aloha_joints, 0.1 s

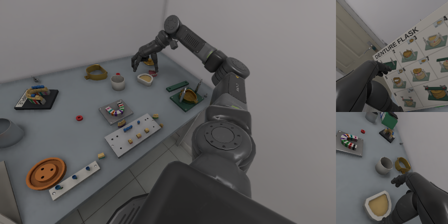R joints 81 86 -58 75 116 -76 -55, 479 -545 836, 0 0 -100, 74 68 0, 96, tips 15 -9 124, 24 103 125, 6 102 125, -10 40 66, -21 39 59. L joints 76 116 -38 141 82 -50 44, 399 361 969, 34 0 -94, -94 0 -34, 96, tips 15 12 123, 21 -106 124, 4 -106 125, -13 -107 122, -28 -104 102. Torso joints 134. Base. Head -60 43. Camera 154 -73 1201, 19 -63 -75, -84 -50 21
[1.325, 2.018, -0.657, 2.464, 1.430, -0.881, 0.775, 1.00, 0.015, 0.012, 0.123, 0.021, -0.106, 0.124, 0.004, -0.106, 0.125, -0.013, -0.107, 0.122, -0.028, -0.104, 0.102, 1.415, 1.495, -1.014, 1.315, 2.023, -1.331, -0.961, 1.00, 0.015, -0.009, 0.124, 0.024, 0.103, 0.125, 0.006, 0.102, 0.125, -0.010, 0.040, 0.066, -0.021, 0.039, 0.059, 0.134, 0.000, 0.000, 0.000, -1.043, 0.749]

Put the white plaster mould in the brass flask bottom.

[1.325, 2.017, -0.658, 2.464, 1.429, -0.881, 0.775, 1.00, 0.015, 0.012, 0.123, 0.021, -0.106, 0.124, 0.004, -0.106, 0.125, -0.013, -0.107, 0.122, -0.028, -0.104, 0.102, 1.408, 1.496, -1.017, 1.315, 2.025, -1.321, -0.965, 1.00, 0.015, -0.009, 0.124, 0.024, 0.103, 0.125, 0.006, 0.101, 0.125, -0.010, 0.040, 0.066, -0.021, 0.039, 0.060, 0.134, 0.000, 0.000, 0.000, -1.043, 0.749]
